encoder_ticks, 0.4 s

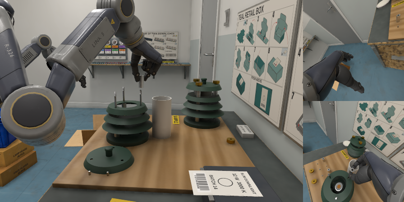R joints 66 41 -55 114 48 -88 33, 479 -242 219, 7 40 -92, 99 -16 0, 3, tips 15 33 124, 16 58 125, 6 44 63, -10 42 56, -22 42 51. L joints 17 9 1 118 11 -91 -15, 435 273 119, 0 0 -100, -100 0 0, 96, tips 15 12 123, 21 -106 124, 4 -106 125, -13 -107 122, -28 -104 102. Torso joints 589. Base. Camera 67 -813 321, 60 76 -25, 79 -62 0
2799,2518,1419,3350,2597,1051,2427,3,15,33,124,16,58,125,6,44,63,-10,42,56,-22,42,51,2243,2147,2060,3396,2170,1007,1883,96,15,12,123,21,-106,124,4,-106,125,-13,-107,122,-28,-104,102,589,0,0,2048

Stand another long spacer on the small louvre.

2802,2506,1411,3354,2586,1055,2426,0,16,45,121,17,48,122,6,45,63,-11,43,55,-21,41,51,2243,2147,2060,3396,2169,1007,1883,96,15,12,123,21,-106,124,4,-106,125,-13,-107,122,-28,-104,102,589,0,0,2048
